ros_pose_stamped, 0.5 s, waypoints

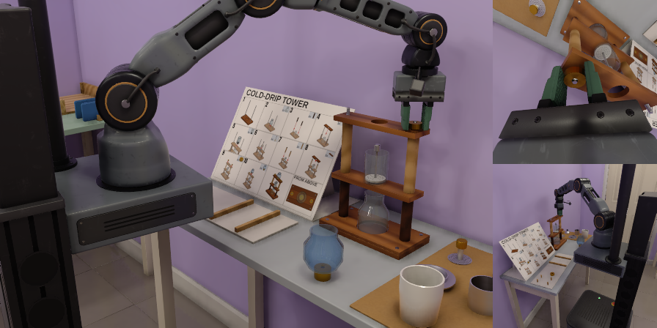R 587 -243 292, 0 1 -100, -77 64 0, 29. Base. Camera -277 -985 588, 49 81 -33, 85 -52 -2
pose: {position: {x: 0.5866, y: -0.2435, z: 0.2916}, orientation: {x: -0.425, y: 0.905, z: 0.002, w: 0.003}}
gripper: {position: 0.0288}
base: {forward: 0.0000, left: 0.0000, turn_left: 0.000}

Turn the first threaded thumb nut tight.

pose: {position: {x: 0.5861, y: -0.2428, z: 0.2928}, orientation: {x: -0.201, y: 0.980, z: 0.004, w: 0.001}}
gripper: {position: 0.0000}
